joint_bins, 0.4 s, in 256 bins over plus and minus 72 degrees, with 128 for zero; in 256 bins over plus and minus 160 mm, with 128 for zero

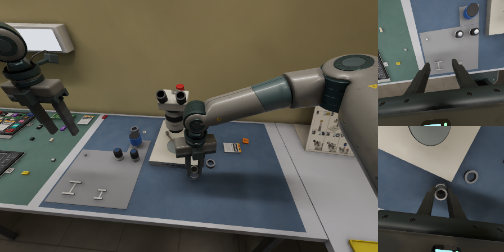R joints 99 12 -110 109 -88 70 -100, 502 22 40, 0 0 -100, 26 -97 0, 31. L joints 111 72 -96 114 101 -100 43, 494 440 222, 2 0 -100, 0 -100 0, 60. Torso joints 600. Base. Camera 140 11 579, 75 7 -66, 9 -100 0

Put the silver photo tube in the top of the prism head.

141 136 137 121 145 140 101 0 137 118 135 147 129 134 157 195 128 128 128 128
